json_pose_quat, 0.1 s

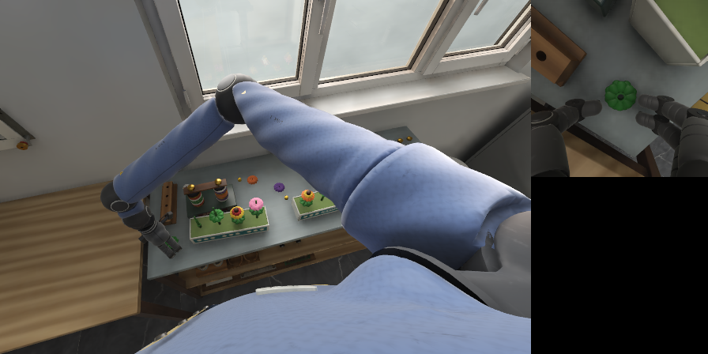R 509 291 761, 0 0 -100, -82 -57 0, 52, tips 0 -38 162, 15 37 163, -15 37 163. Base. Head -15 55. Camera 127 -19 1653, 55 -15 -82, -26 -97 0
{"arm": {"position": [0.509, 0.291, 0.761], "rotation": [0.000, -0.887, 0.462, 0.002], "gripper": 0.052, "thumb": [0.000, -0.038, 0.162], "index": [0.015, 0.037, 0.163], "middle": [-0.015, 0.037, 0.163]}, "base": [0.000, 0.000, 0.000], "head": [-0.262, 0.960]}

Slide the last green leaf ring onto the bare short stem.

{"arm": {"position": [0.516, 0.280, 0.747], "rotation": [0.001, -0.887, 0.462, 0.002], "thumb": [0.000, -0.038, 0.161], "index": [0.015, 0.036, 0.163]}, "head": [-0.260, 0.959]}
